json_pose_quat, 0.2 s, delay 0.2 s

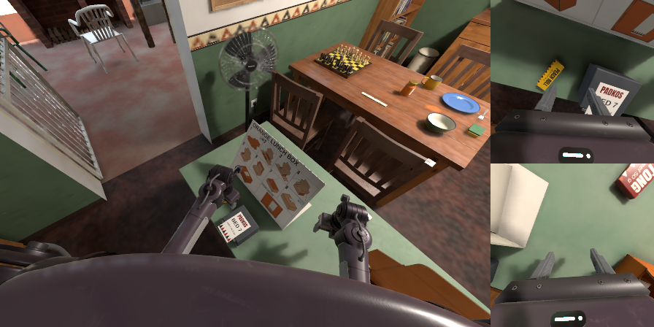R 347 -279 106, -1 0 -100, -20 -98 0, 70. L 422 125 116, 1 -1 -100, -57 -82 0, 60. Base. Camera 124 9 850, 56 7 -83, 13 -99 0
{"right": {"position": [0.347, -0.279, 0.106], "rotation": [0.001, -0.995, 0.098, 0.004], "gripper": 0.070}, "left": {"position": [0.422, 0.125, 0.116], "rotation": [0.002, 0.955, -0.297, 0.004], "gripper": 0.060}, "base": [0.000, 0.000, 0.000]}

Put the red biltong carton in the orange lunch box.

{"right": {"position": [0.399, -0.369, 0.089], "rotation": [0.001, -0.962, 0.273, 0.001], "gripper": 0.086}, "left": {"position": [0.452, 0.172, 0.084], "rotation": [-0.002, 0.857, -0.515, 0.004]}}
